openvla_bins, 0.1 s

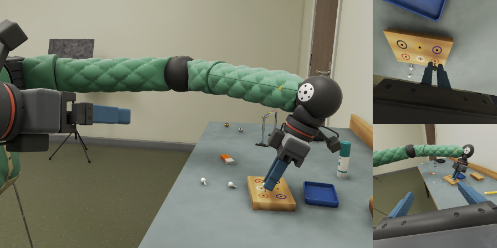R -137 -9 481, 51 3 86, 86 -1 -51, 110. L 182 127 742, -40 87 29, -17 23 -96, 12. Camera 359, 0 -97 -25

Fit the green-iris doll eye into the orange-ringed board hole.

128 128 128 128 128 128 255 128 130 128 128 128 128 20
